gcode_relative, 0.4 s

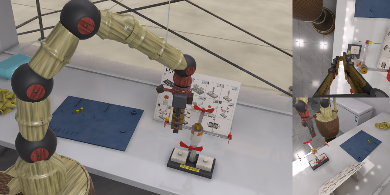R 421 -362 296, 0 1 -100, 98 19 0, 12. Base. Camera -560 -587 1094, 78 29 -55, 37 -93 4

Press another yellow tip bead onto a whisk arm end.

G91 G1 X-11.9 Y-63.9 Z-18.3 A0.4 B0.1 C-7.1 S6.6
